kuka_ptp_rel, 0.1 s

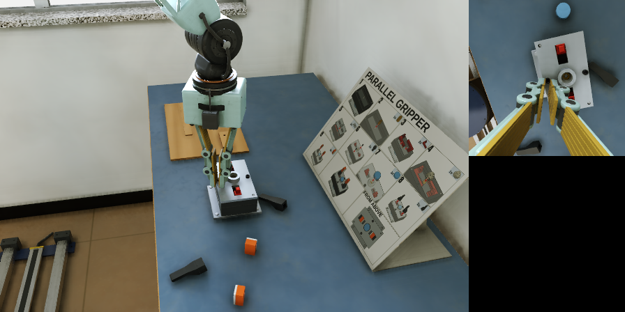R joints -17 37 107 -1 36 -51, 741 211 96, 1 -1 -100, 94 -35 1, 7. Torso joints 22. Camera 628 -513 710, 16 78 -60, 98 -20 1

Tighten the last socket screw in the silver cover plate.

PTP_REL {A1 -0.26, A2 -0.08, A3 0.18, A4 -0.60, A5 -0.05, A6 9.58}
GRIP(0.0)
